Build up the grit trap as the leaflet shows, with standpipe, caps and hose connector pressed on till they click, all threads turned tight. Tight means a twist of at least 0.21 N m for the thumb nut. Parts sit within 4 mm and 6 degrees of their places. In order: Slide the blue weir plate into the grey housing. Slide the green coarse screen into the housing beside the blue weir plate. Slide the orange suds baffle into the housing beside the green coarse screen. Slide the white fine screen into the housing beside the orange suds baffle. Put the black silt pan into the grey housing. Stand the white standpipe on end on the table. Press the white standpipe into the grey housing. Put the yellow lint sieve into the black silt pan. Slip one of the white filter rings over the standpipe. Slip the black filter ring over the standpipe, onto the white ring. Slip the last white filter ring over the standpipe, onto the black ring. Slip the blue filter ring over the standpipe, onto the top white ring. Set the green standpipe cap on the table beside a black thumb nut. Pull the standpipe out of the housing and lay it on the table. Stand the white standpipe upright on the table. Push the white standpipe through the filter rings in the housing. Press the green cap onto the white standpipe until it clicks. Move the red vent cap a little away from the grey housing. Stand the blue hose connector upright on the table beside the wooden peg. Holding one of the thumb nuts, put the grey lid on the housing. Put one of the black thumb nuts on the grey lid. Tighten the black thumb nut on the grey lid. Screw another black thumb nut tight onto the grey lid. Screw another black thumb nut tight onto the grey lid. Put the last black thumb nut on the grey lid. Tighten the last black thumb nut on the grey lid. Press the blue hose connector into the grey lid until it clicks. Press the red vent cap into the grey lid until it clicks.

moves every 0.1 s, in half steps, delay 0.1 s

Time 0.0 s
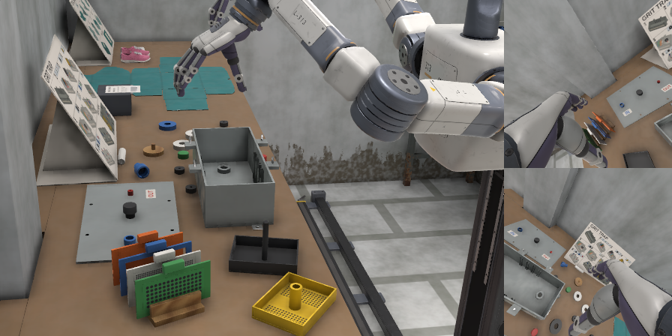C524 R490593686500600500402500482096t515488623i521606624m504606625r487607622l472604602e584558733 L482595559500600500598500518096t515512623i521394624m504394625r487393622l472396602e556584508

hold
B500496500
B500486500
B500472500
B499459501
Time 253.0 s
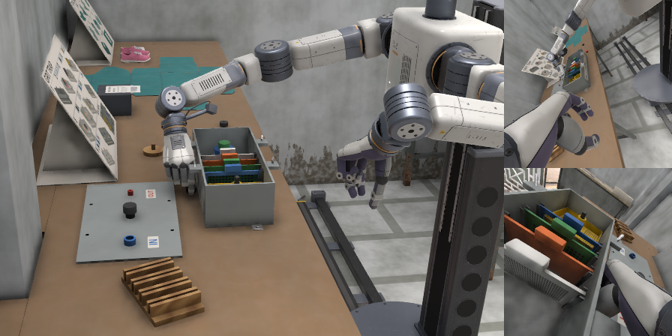C524 R464686638512599503518500402021t515522624i515572625m507543574r490540566l478540559e516619702 L554635527499600500544500410035t515478625i524429625m506428626r490460566l479461559e639600522

Rt500504500i500495500
Rt500504500i500495500
Rt500504500i500495500
Rt499505500i500494500
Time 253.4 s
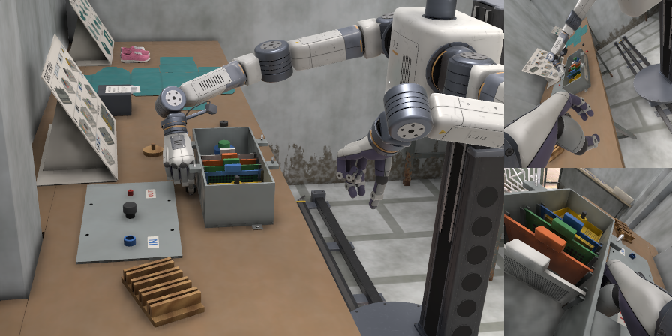C524 R464686638512599503518500402014t515526625i515566626m507543574r490540566l478540559e516619702 L554635527499600500544500410035t515478625i524429625m506428626r490460566l479461559e639600522

Rt500505499i501495499
Rt501510497i502490497m500500497r500500497l501500498
Rt501515496i502486495
Rt501514496m500500497r500500497l501501497
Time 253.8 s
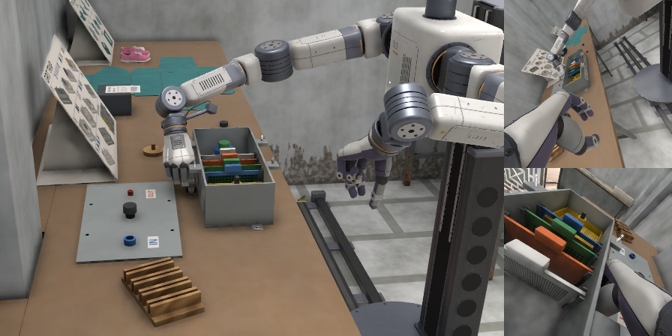C524 R464686638512599503518500402012t515527625i515564626m507544574r490540565l478540559e516619702 L554635527499600500544500410035t515478625i524429625m506428626r490460566l479461559e639600522

Rt501516496i502485496m500500497r500500497
Rm500500497r500500497l500500498
Rm500500497r500500497l500500498
hold
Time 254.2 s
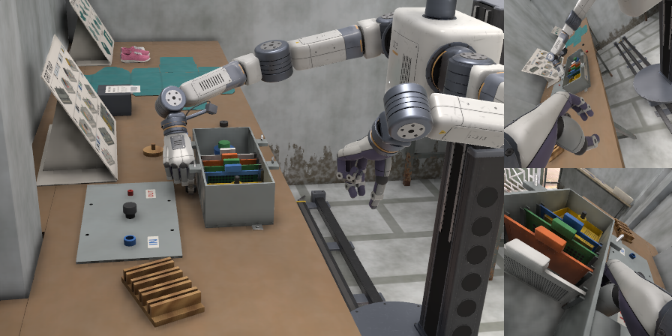C524 R464686638512599503518500402011t515528624i515564626m507544569r490540561l479540556e516619702 L554635527499600500544500410035t515478625i524429625m506428626r490460566l479461559e639600522

Ri502485495m500500497r500501497l500501498
hold
hold
Rt501515496m500500497r500501498l500501498
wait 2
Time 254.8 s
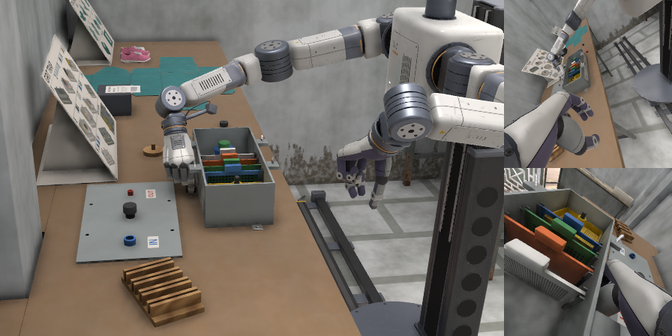C524 R464686638512599503518500402011t515528625i515564626m507544565r490541558l478541553e516619702 L554635527499600500544500410035t515478625i524429625m506428626r490460566l479461559e639600522

R499482498m500501499r500501499 L488490508500496500500t500506500i500494500m500494500
R497462500 L472482516500492500500
R494442500 L444498533500484500500
R496430501 L421518547500476500500
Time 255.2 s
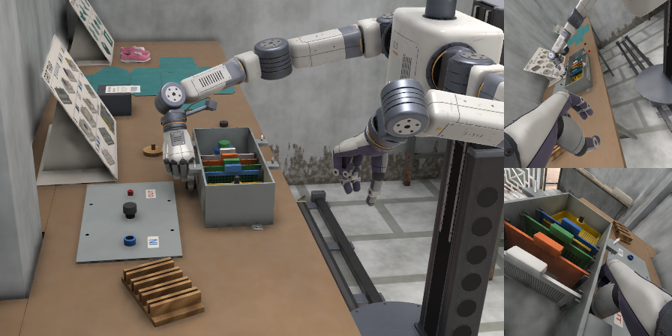C524 R463682637512599503518500402011t515528625i515564626m507545563r490542556l478542551e515617704 L552633529500600500546500411043t515482625i524424625m506424626r490460566l479461559e637600521

R497422500 L411530553500474500500
R500416500e493450519 L408532556500472500500
R500412500e495448515 L408532556500472500500
R500412503e498450513 L408532556498472501500
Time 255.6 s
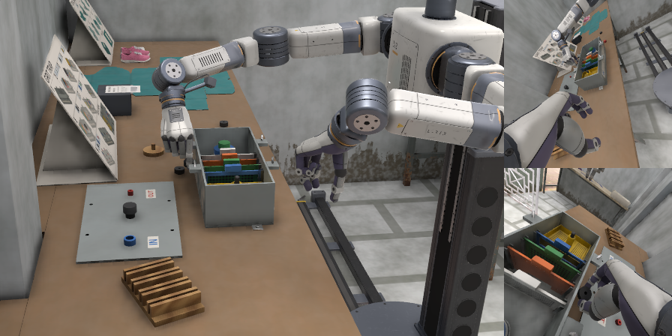C524 R463663637512599503518500402011t515528625i515564626m507545563r490542556l478542551e513605708 L531639541501600500564500423046t515484625i524423625m506423626r490460566l479461559e622601519

R500418513 L409532554498472501500
R502422530500502500500 L406532557501472502500
R506446559500506500500 L405532555501472502500
R506470587499508498500 L408532556498472501500
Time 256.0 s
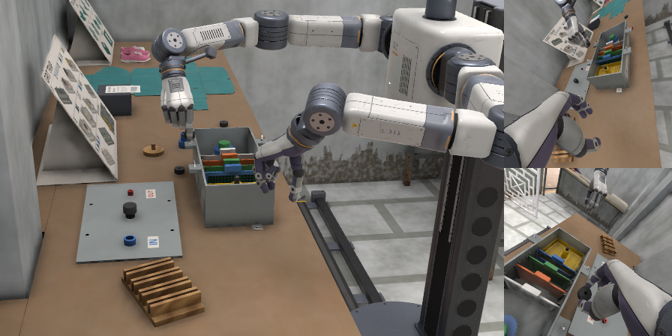C524 R463648640512599503518501402011t515528625i515564626m507545563r490542556l478542551e513599713 L514645551501600500576499436047t515484625i524423625m506423626r490460566l479461559e610602520

R507488600499508498500e512492606 L411532556498472501500e418500515
R508492604500510500500e518490603 L408532556498472501500
R509494603500510500500e523492597 L407532554498472501500
R509496603499508498500e528496587 L408534553500472503500
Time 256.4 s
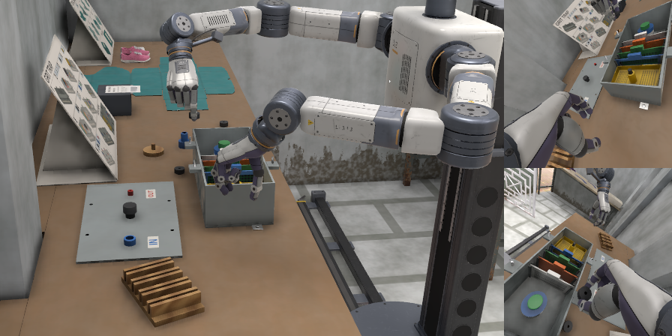C524 R465643660512599502511500401011t515528625i515564626m507545563r490542556l478542551e515596735 L494651563501600500588499453047t515484625i524423625m506423626r490460566l479461559e592602524

R508496601500508497500 L408532553500472503500
R509494603502510499500 L408532556498470501500
R508492601500510500500 L408530556498470501500e408504561
R509494603500508500500e538496565 L409532554500472500500e416506567
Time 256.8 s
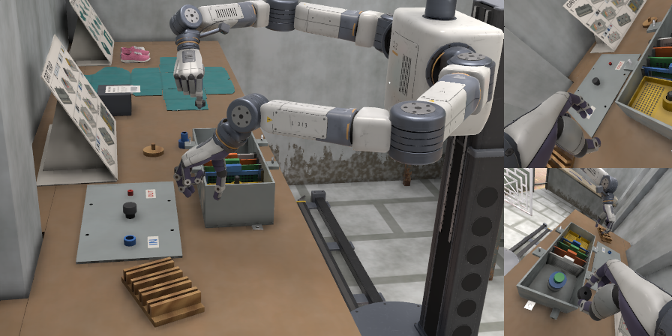C524 R467642685512599501503500400011t515528625i515564626m507545563r490542556l478542551e524596758 L472659576501600500597499475047t515484625i524423625m506423626r490460566l479461559e567606536

R509494603500508500500e539496561 L408530553498472501500e416510577
R508494601500510500500e542498558 L407532554498472501500e420514588
R507498597500510497500e539502548 L409532554498472501500e425518597
R506496590502508499500 L409534554498472501500e427520611
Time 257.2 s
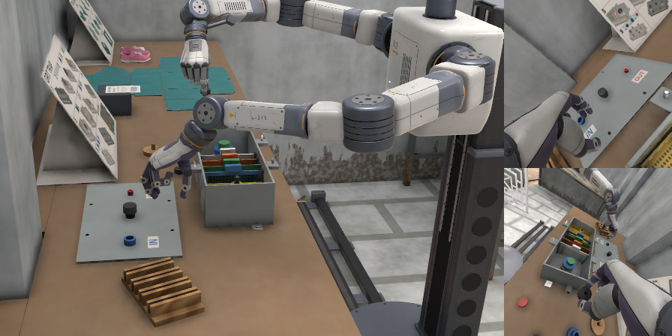C524 R469641707512599499496500400011t515528625i515564626m507545563r490542556l478542551e533595770 L453665588501600500600499495047t515484625i524423625m506422626r490460566l479461559e550608555

R506498566 L414532548498474501500e434520620
R505498543500504500500 L422528544498476501500e444520631
R501498520 L444528533498482501500e462516612
R501498507 L467530520498488501500
